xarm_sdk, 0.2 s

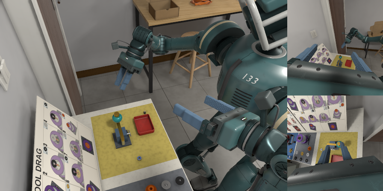R 477 -205 237, 56 32 -77, 30 -94 -17, 33. L 368 173 461, 42 -90 -12, -86 -35 -38, 110. Base. Camera 577 486 841, -19 -69 -69, -96 29 -2
right.set_servo_cartesian([477.4, -205.0, 237.4, -167.3, -38.1, 9.5])
right.set_gripper_position(254)
left.set_servo_cartesian([367.9, 173.1, 460.9, -106.9, -66.6, -139.3])
left.set_gripper_position(850)
base.move(0.0, 0.0, 0.0)

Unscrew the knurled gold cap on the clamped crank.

right.set_servo_cartesian([489.2, -188.8, 209.5, -172.4, -30.1, 8.8])
right.set_gripper_position(240)
left.set_servo_cartesian([367.6, 173.5, 461.1, -106.8, -66.6, -139.4])
base.move(-0.2, 0.0, 0.0)
